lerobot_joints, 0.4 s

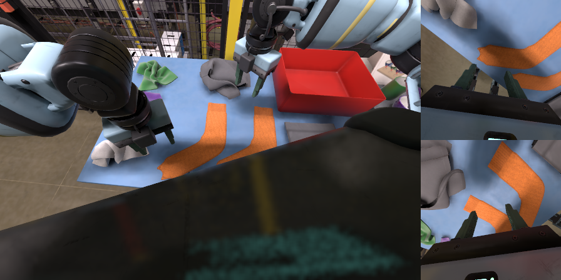R joints 120 50 -88 109 -86 94 -55, 481 -237 168, 0 0 -100, -91 -41 0, 63. L joints 119 26 -86 124 95 -93 105, 360 65 167, 0 0 -100, 13 -99 0, 63. Torso joints 406. Base. Head -17 63. Camera 174 -19 490, 43 -13 -89, -30 -95 0
{"right_j1.pos": 120.2, "right_j2.pos": 49.7, "right_j3.pos": -87.7, "right_j4.pos": 109.3, "right_j5.pos": -86.2, "right_j6.pos": 93.9, "right_j7.pos": -54.6, "right_grip.pos": 57, "left_j1.pos": 119.5, "left_j2.pos": 26.4, "left_j3.pos": -85.6, "left_j4.pos": 124.3, "left_j5.pos": 95.3, "left_j6.pos": -93.2, "left_j7.pos": 105.3, "left_grip.pos": 57, "t1.pos": 405.6, "forward.pos": 0.0, "left.pos": 0.0, "turn_left.pos": 0.0, "pan.pos": -17.3, "tilt.pos": 63.0}

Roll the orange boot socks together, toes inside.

{"right_j1.pos": 118.4, "right_j2.pos": 54.8, "right_j3.pos": -89.4, "right_j4.pos": 110.3, "right_j5.pos": -88.5, "right_j6.pos": 91.3, "right_j7.pos": -42.6, "right_grip.pos": 49, "left_j1.pos": 117.7, "left_j2.pos": 16.7, "left_j3.pos": -89.1, "left_j4.pos": 123.1, "left_j5.pos": 91.5, "left_j6.pos": -89.8, "left_j7.pos": 115.0, "left_grip.pos": 49, "t1.pos": 404.7, "forward.pos": -0.1, "left.pos": -0.2, "turn_left.pos": 0.0, "pan.pos": -17.3, "tilt.pos": 62.9}
